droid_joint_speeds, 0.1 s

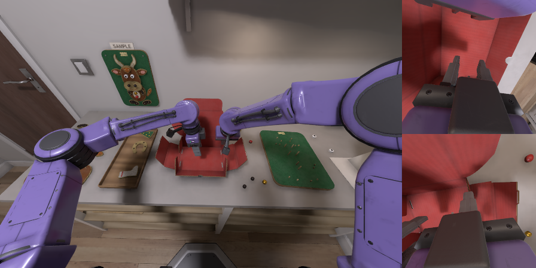R joints 147 -2 21 103 -26 -33 55, 560 -108 83, 38 0 -93, -1 -100 0, 0. L joints 97 24 87 90 -50 -97 3, 509 14 86, 0 -17 -99, -100 2 -1, 40. Torso joints 643. Base. Head 0 45. Camera 126 1 562, 71 0 -70, 0 -100 0

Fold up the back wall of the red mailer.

[0.00, -0.02, 0.00, 0.00, 0.00, 0.00, 0.01, 1.00, 0.20, 0.73, -0.07, 0.98, -0.24, -0.10, 0.30, 0.57, 0.004, 0.000, 0.000, 0.00, 0.00, 0.00]
